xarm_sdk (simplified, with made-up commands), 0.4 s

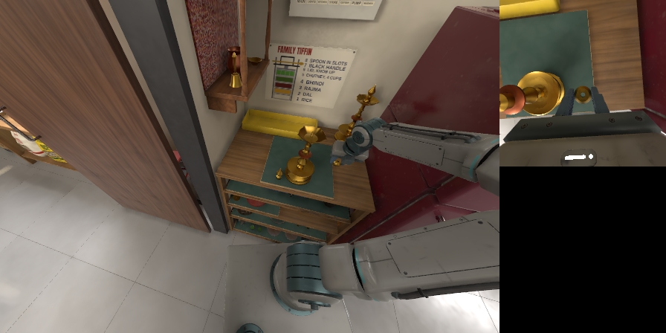R 452 -237 156, 34 -10 -94, -32 -95 -2, 33. Base. Camera 1 147 671, 65 -2 -76, -4 -100 0
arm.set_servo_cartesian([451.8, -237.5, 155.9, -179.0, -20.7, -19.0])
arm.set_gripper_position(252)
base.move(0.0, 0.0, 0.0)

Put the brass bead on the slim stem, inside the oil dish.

arm.set_servo_cartesian([476.7, -240.6, 249.0, -180.1, -19.5, -36.5])
arm.set_gripper_position(0)
